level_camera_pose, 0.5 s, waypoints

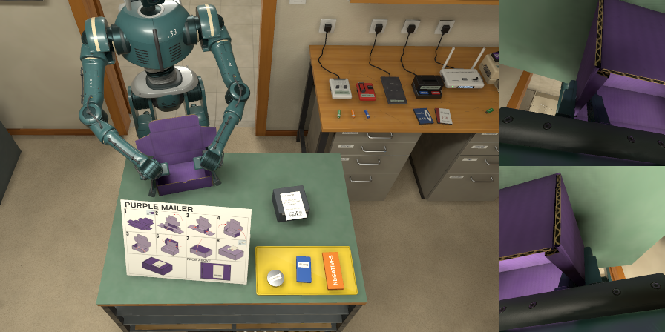R -345 1359 946, -12 85 51, -97 1 -24, 9. L -145 1343 995, -15 80 58, -97 -1 -23, 17. Base. Camera 2269, 2 81 59, 100 -2 0
R414840487488585551403501476009 L464836499485580558403499477017 B500500500

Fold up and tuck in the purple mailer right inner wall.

R414841487490584553403503477005 L464836498485580558403499477009
